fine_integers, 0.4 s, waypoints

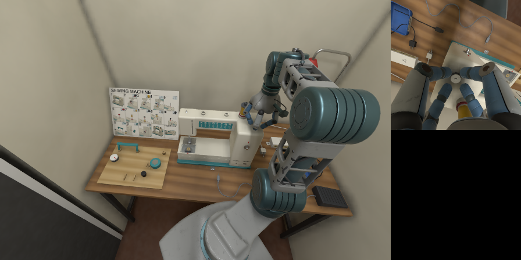R 344 -329 1034, 0 0 -100, 82 58 0, 30, tips 0 -25 158, 24 0 157, 0 25 158, -24 0 157. Base. Head -26 47. Camera 12 128 1532, 61 -30 -74, -44 -90 0
34427,-32871,103351,-14410,-27884,-25,3035,0,-2453,15782,2414,0,15696,0,2481,15770,-2412,0,15704,0,0,0,-4545,8260

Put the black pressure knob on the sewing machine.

36328,-26660,106760,-12232,-30363,-1012,4008,0,-2953,15778,2910,0,15795,0,2972,15763,-2910,0,15803,4,-1,3,-4546,8260
